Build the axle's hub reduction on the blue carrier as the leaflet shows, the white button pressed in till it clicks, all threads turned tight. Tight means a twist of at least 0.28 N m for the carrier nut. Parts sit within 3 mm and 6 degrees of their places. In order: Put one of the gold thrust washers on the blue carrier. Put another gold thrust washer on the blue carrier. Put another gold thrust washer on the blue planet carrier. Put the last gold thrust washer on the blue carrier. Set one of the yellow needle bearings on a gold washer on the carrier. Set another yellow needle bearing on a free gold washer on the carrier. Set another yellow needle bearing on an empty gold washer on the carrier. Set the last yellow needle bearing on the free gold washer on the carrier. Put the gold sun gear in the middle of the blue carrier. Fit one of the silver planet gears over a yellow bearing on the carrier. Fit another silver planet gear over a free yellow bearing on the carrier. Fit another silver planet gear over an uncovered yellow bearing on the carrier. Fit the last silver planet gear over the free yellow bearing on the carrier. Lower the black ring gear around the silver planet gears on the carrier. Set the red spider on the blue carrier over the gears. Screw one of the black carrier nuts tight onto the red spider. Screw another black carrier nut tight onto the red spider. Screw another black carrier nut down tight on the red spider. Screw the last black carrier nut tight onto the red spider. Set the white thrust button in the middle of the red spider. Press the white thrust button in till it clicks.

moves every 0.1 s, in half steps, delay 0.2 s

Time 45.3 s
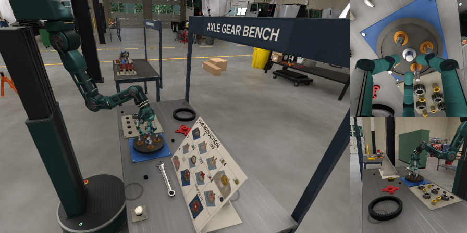C529 R461647472500600500420501560031t500475652i520512651m480512651e386612491

R457502593
R457508591
R458516589
R458526587
R458534587
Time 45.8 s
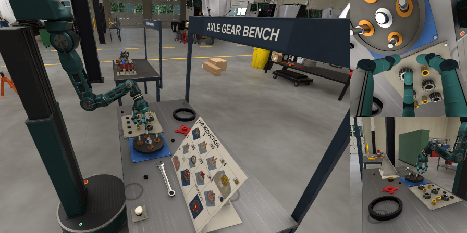C529 R448648497500600499420501560036t500474653i523513653m477513652e374614496

R458540586
R462540578
R478526547
R493508515
R500500500
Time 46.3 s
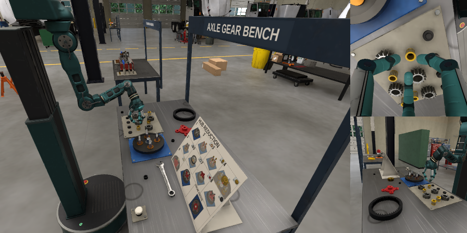C529 R438658519500600499420501560036t500474653i523513653m477513652e368615498

hold
hold
hold
hold
hold
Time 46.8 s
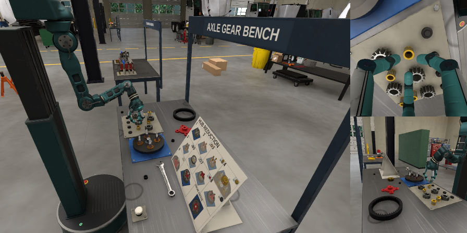C529 R438658520500600500420500560036t500474653i523513653m477513652e368615498

hold
R502532500
R502564500
R498562500
R498542500
R500520500
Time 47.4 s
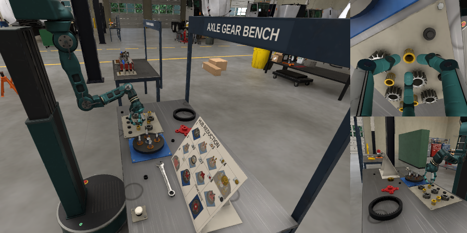C529 R438667520500600500420500560036t500474653i523513653m477513652e367615497

R500506500
hold
Rt500504500i497498500m502499500
Rt500506500i495497500m504498500
Rt500506500
Rt500506500i495497500m504497500
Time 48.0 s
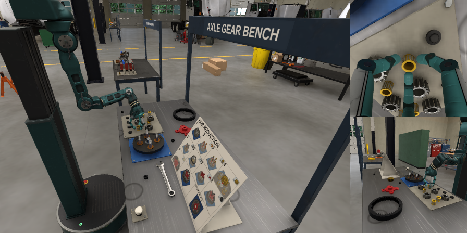C529 R438670520500600500420500560035t500474653i522513653m477513652e366615497

Rt500506500i495497500m504497500
Rt500501499i499499499m504497500
Rt500505498i494497497m505497498
Rt500511494i486492492m512493493
Rt500516492i481489489m517490489
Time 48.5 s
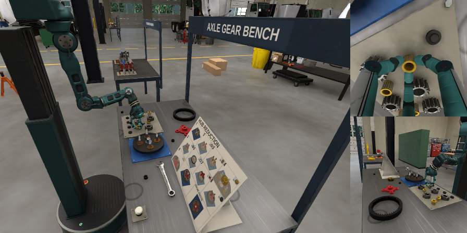C529 R438670520500600500420500560025t500480653i518511653m482510653e366615497

Rt500513494i484491492m514492492
hold
hold
hold
hold
R503472496
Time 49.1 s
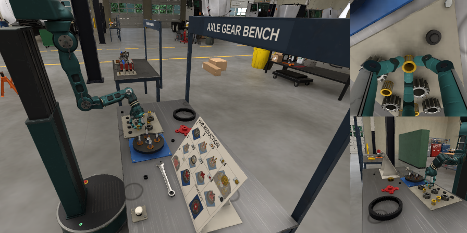C529 R438670520500600500420500560022t500482652i517510652m483510652e366615497

R508442491
R526432471
R545434448
R558436432m514492492
R564440427t500514493i482489490m516491491
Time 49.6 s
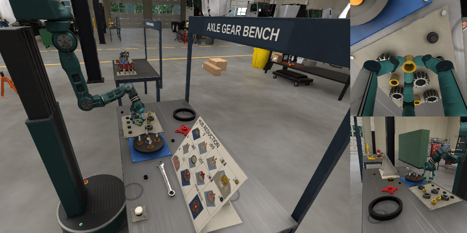C529 R443657514500600500420500560022t500482652i517510652m483510652e370615498

R566448425t500513494i484490491m514492492
R566458424t500512495i485491492m513493493
R569472418m513493493
R572486416m514493493
R572494414t500513494i484491492m515492493
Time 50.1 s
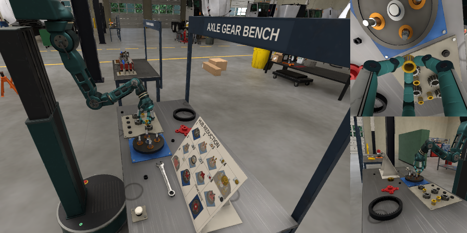C529 R459645495500600500420500560022t500482652i517510652m483510652e383613498

R567498420t500514493i482489490m516491491
R542500451t500516492i480488489m518490490
R515500485t500517492i479488488m519489489
Rt500514493i482489490m517491491
R497498504t500512495i486491493m514493494
